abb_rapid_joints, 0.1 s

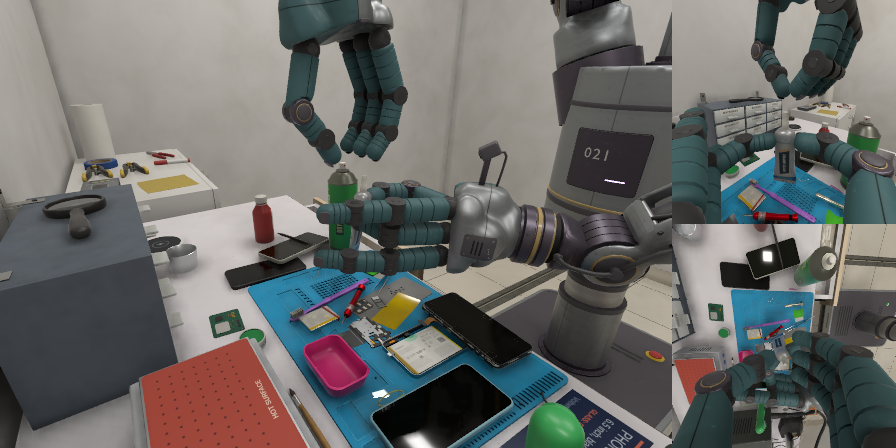R joints -37 93 -100 62 77 95 153, 819 -100 1032, -12 0 -99, -99 -2 12, 27, tips 0 -29 232, 37 26 234, 0 26 235, -37 25 235. L joints 40 86 32 94 -87 -48 78, 817 -68 942, 63 -77 9, -77 -64 2, 26, tips 0 30 207, 37 -139 226, 0 -24 210, -37 -125 232. Torso joints 176. Camera 1126 372 1135, -48 -79 -39, -85 52 -2
T_ROB_R: MoveAbsJ [-37.1,93.5,-99.9,62.4,76.9,94.7,153.1], vmax, fine, tool0;
T_ROB_R: g_MoveTo 26.7;
T_ROB_R: Set_thumb [0.0,-29.2,232.3];
T_ROB_R: Set_index [36.8,25.5,234.4];
T_ROB_R: Set_middle [0.0,25.9,234.9];
T_ROB_R: Set_ring [-36.8,25.4,234.5];
T_ROB_L: MoveAbsJ [39.9,86.0,31.5,93.8,-87.3,-48.5,77.7], vmax, fine, tool0;
T_ROB_L: g_MoveTo 25.7;
T_ROB_L: Set_thumb [0.0,29.9,207.3];
T_ROB_L: Set_index [36.8,-139.4,226.0];
T_ROB_L: Set_middle [0.0,-24.1,210.2];
T_ROB_L: Set_ring [-36.8,-124.7,232.2];
Set_torso [175.9];

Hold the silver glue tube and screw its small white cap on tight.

T_ROB_R: MoveAbsJ [-36.9,93.4,-100.0,62.1,76.8,94.7,152.8], vmax, fine, tool0;
T_ROB_R: g_MoveTo 27.1;
T_ROB_R: Set_thumb [0.0,-29.2,232.2];
T_ROB_R: Set_index [36.9,24.8,234.4];
T_ROB_R: Set_middle [0.0,25.7,235.0];
T_ROB_R: Set_ring [-36.9,25.8,234.7];
T_ROB_L: MoveAbsJ [43.5,88.5,36.0,93.5,-91.8,-44.0,78.2], vmax, fine, tool0;
T_ROB_L: g_MoveTo 10.7;
T_ROB_L: Set_thumb [0.0,26.0,205.7];
T_ROB_L: Set_index [36.9,-142.5,223.8];
T_ROB_L: Set_middle [0.0,-17.4,207.2];
T_ROB_L: Set_ring [-36.9,-124.4,232.3];
